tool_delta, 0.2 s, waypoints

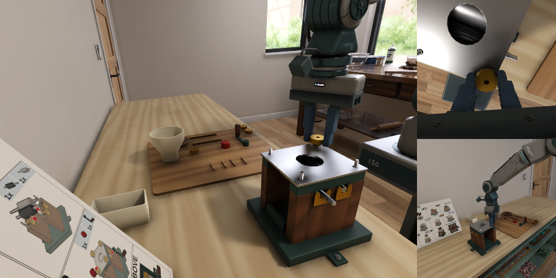R 207 182 414, 0 100 0, -68 0 74, 27. Base. Camera 342, -2 39 92, 100 6 0

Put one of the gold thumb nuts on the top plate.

R500500500500500511491 B500500500
